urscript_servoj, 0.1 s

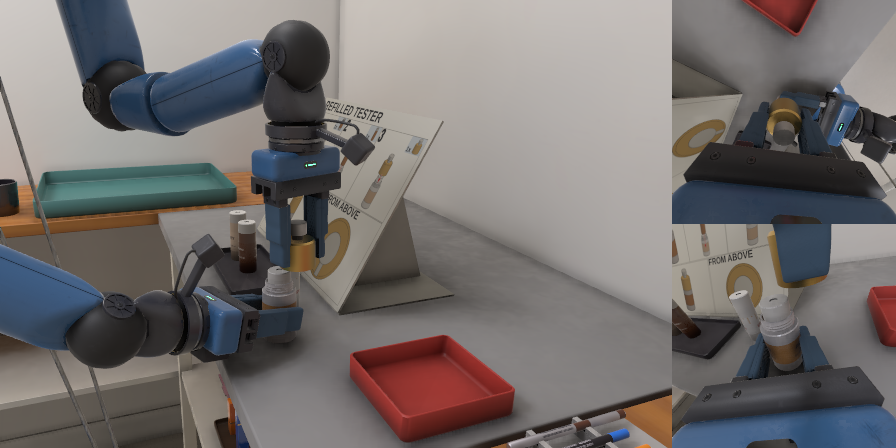R joints -21 -6 67 109 -35 59, 446 59 34, 55 80 -23, 82 -57 0, 42. L joints -23 12 95 0 -107 166, 473 47 123, 1 0 -100, -61 -80 -1, 42. Torso joints 830. Base. Camera 643 -581 351, -18 94 -29, 98 20 2
servoj([-0.3732, -0.1014, 1.1706, 1.9041, -0.6174, 1.0215]) # right
rq_move(141) # right
servoj([-0.4066, 0.2103, 1.6629, -0.0041, -1.8655, 2.8967]) # left
rq_move(142) # left
set_torso([0.830])
set_base([0.000, 0.000, 0.0000])

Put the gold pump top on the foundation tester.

servoj([-0.3723, -0.1003, 1.1689, 1.9027, -0.6181, 1.0245]) # right
rq_move(167) # right
servoj([-0.4063, 0.1481, 1.7376, -0.0039, -1.8867, 2.8963]) # left
rq_move(167) # left
set_base([0.000, 0.000, 0.0001])
